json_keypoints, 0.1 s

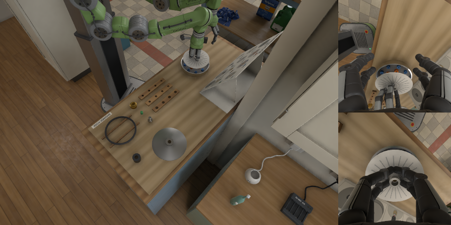R 521 22 974, -4 -1 -100, -34 94 1, 0, tips 18 -7 144, 18 4 144, -18 19 147, -18 -19 146. L 537 169 994, 0 -14 -99, 100 0 0, 91, tips 18 54 147, 18 -53 147, -18 -54 147, -18 54 146. Base. Camera 725 -828 1835, -18 46 -87, 92 40 2
{"right": {"points": [525.9, 22.7, 1094.0, 524.8, 12.4, 974.0, 517.9, 31.1, 974.1], "thumb": [18.4, -6.9, 144.3], "index": [18.4, 3.9, 144.0], "middle": [-18.4, 18.7, 146.5], "ring": [-18.4, -18.6, 146.4]}, "left": {"points": [537.0, 186.1, 1113.1, 592.4, 168.7, 994.2, 481.2, 168.7, 994.4], "thumb": [18.5, 53.7, 146.8], "index": [18.4, -53.5, 146.8], "middle": [-18.4, -53.5, 146.7], "ring": [-18.4, 53.6, 146.4]}, "base": [0.0, 0.0, 0.000]}

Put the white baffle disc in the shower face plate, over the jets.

{"right": {"points": [525.1, 22.3, 1084.2, 524.4, 11.8, 964.2, 517.3, 31.1, 964.4], "thumb": [18.4, -6.9, 143.3], "index": [18.4, 1.9, 143.0], "middle": [-18.4, 10.7, 143.5], "ring": [-18.4, -10.6, 143.4]}, "left": {"points": [536.7, 185.9, 1113.3, 592.1, 168.6, 994.5, 480.9, 168.6, 994.7], "thumb": [18.5, 53.5, 146.7], "index": [18.4, -53.3, 146.6], "middle": [-18.4, -53.1, 146.5], "ring": [-18.4, 53.5, 146.3]}, "base": [0.1, 0.1, 0.000]}
